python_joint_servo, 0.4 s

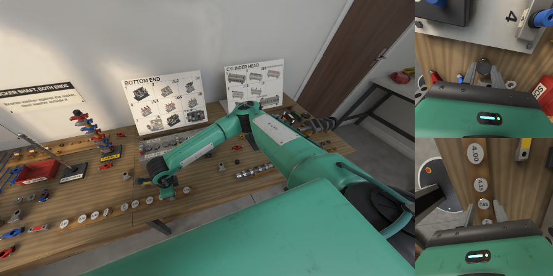R joints 75 10 -106 109 -111 77 14, 394 57 844, 0 1 -100, 100 -3 0, 45. L joints 63 73 -88 55 97 -66 -111, 510 759 830, 0 0 -100, 100 -2 0, 34. Torso joints 689. Base. Camera 129 -22 1477, 62 -22 -76, -33 -94 0
right.servo_j([1.302, 0.180, -1.848, 1.895, -1.937, 1.352, 0.251])
right.gripper.move(0.045)
left.servo_j([1.101, 1.273, -1.530, 0.967, 1.700, -1.154, -1.931])
left.gripper.move(0.034)
torso.move(0.689)
base.move(0.000, 0.000, 0.000)

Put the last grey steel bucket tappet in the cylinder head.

right.servo_j([1.302, 0.180, -1.848, 1.897, -1.937, 1.352, 0.252])
left.servo_j([1.139, 1.310, -1.511, 1.027, 1.668, -1.204, -1.899])
left.gripper.move(0.022)
